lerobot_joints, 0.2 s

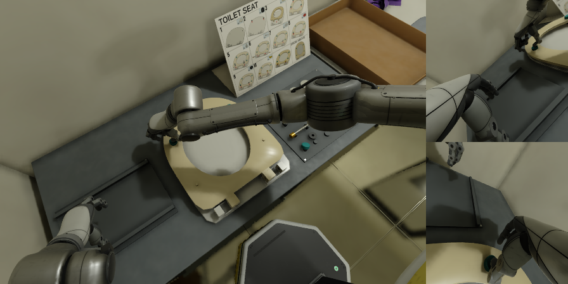R joints 60 -3 -67 47 47 -42 14, 696 188 44, 0 -1 -100, 65 76 -1, 20, tips 16 25 120, 17 77 123, 7 47 80, -11 44 71. L joints -1 57 -14 113 43 -55 20, 533 455 103, 0 -1 -100, -98 18 0, 83, tips 10 -1 134, 25 -101 135, 7 -101 136, -11 -43 71. Torso joints 843. Base. Camera 295 226 711, 40 -22 -89, -56 -83 -4
{"right_j1.pos": 59.5, "right_j2.pos": -3.0, "right_j3.pos": -66.6, "right_j4.pos": 46.8, "right_j5.pos": 46.6, "right_j6.pos": -41.5, "right_j7.pos": 13.7, "right_grip.pos": 19, "right_thumb_x.pos": 15.7, "right_thumb_y.pos": 25.4, "right_thumb_z.pos": 120.1, "right_index_x.pos": 17.2, "right_index_y.pos": 76.6, "right_index_z.pos": 123.4, "right_middle_x.pos": 6.9, "right_middle_y.pos": 46.8, "right_middle_z.pos": 79.9, "right_ring_x.pos": -10.7, "right_ring_y.pos": 43.6, "right_ring_z.pos": 70.8, "left_j1.pos": -1.2, "left_j2.pos": 57.3, "left_j3.pos": -14.1, "left_j4.pos": 113.1, "left_j5.pos": 42.6, "left_j6.pos": -54.8, "left_j7.pos": 19.8, "left_grip.pos": 80, "left_thumb_x.pos": 10.5, "left_thumb_y.pos": -1.3, "left_thumb_z.pos": 134.1, "left_index_x.pos": 25.2, "left_index_y.pos": -100.7, "left_index_z.pos": 135.5, "left_middle_x.pos": 6.8, "left_middle_y.pos": -100.8, "left_middle_z.pos": 135.7, "left_ring_x.pos": -10.7, "left_ring_y.pos": -43.5, "left_ring_z.pos": 71.0, "t1.pos": 843.4, "forward.pos": 0.0, "left.pos": 0.0, "turn_left.pos": 0.0}

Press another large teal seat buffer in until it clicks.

{"right_j1.pos": 59.9, "right_j2.pos": -1.5, "right_j3.pos": -68.6, "right_j4.pos": 48.9, "right_j5.pos": 46.9, "right_j6.pos": -41.0, "right_j7.pos": 16.0, "right_grip.pos": 21, "right_thumb_x.pos": 14.7, "right_thumb_y.pos": 23.4, "right_thumb_z.pos": 126.1, "right_index_x.pos": 17.2, "right_index_y.pos": 76.7, "right_index_z.pos": 123.4, "right_middle_x.pos": 6.9, "right_middle_y.pos": 46.8, "right_middle_z.pos": 79.3, "right_ring_x.pos": -11.2, "right_ring_y.pos": 43.4, "right_ring_z.pos": 70.2, "left_j1.pos": -1.1, "left_j2.pos": 57.4, "left_j3.pos": -14.2, "left_j4.pos": 113.1, "left_j5.pos": 42.7, "left_j6.pos": -54.9, "left_j7.pos": 19.8, "left_grip.pos": 81, "left_thumb_x.pos": 10.3, "left_thumb_y.pos": -1.3, "left_thumb_z.pos": 134.1, "left_index_x.pos": 25.2, "left_index_y.pos": -100.5, "left_index_z.pos": 135.5, "left_middle_x.pos": 6.8, "left_middle_y.pos": -100.9, "left_middle_z.pos": 135.7, "left_ring_x.pos": -10.7, "left_ring_y.pos": -43.7, "left_ring_z.pos": 70.6, "t1.pos": 842.7, "forward.pos": 0.0, "left.pos": 0.0, "turn_left.pos": 0.0}
